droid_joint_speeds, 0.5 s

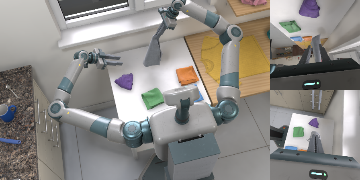R joints 103 27 -74 81 -65 88 -30, 648 -35 1161, -1 49 -87, 100 2 0, 3. L joints 84 60 -75 97 -50 63 126, 626 216 1042, 10 -81 -57, 99 12 0, 36. Torso joints 636. Base. Camera -530 254 2536, 52 -5 -85, -22 -97 -8

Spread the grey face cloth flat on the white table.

[0.12, -0.14, -0.09, -0.13, -0.06, 0.20, 0.01, 0.97, -0.39, -0.02, 0.08, 0.07, 0.19, -0.39, -0.33, 0.72, 0.000, 0.000, 0.000, 0.000]
